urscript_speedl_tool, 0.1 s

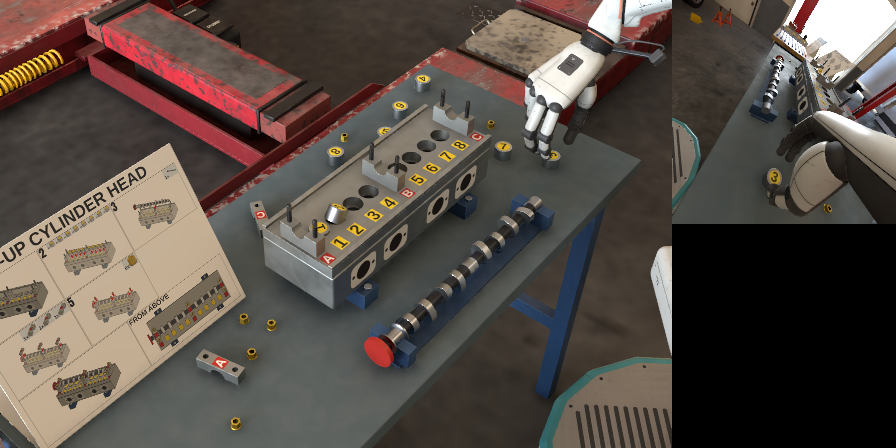R 437 1115 1424, -2 100 -2, -83 -2 -56, 52, tips 22 30 177, 33 103 178, 9 103 178, -14 57 93, -31 55 85. Base. Camera 1178, 0 68 73, 100 0 0

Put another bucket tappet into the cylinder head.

speedl(in_tool([0.000, 0.000, 0.000, 0.00, 0.00, 0.00]), a=5)
rq_move(157)
set_thumb([0.000, 0.000, 0.000])
set_index([0.000, 0.000, 0.000])
set_middle([0.000, 0.000, 0.000])
set_ring([0.000, 0.000, 0.000])
set_little([0.000, 0.000, 0.000])
set_base([0.000, 0.000, 0.00])
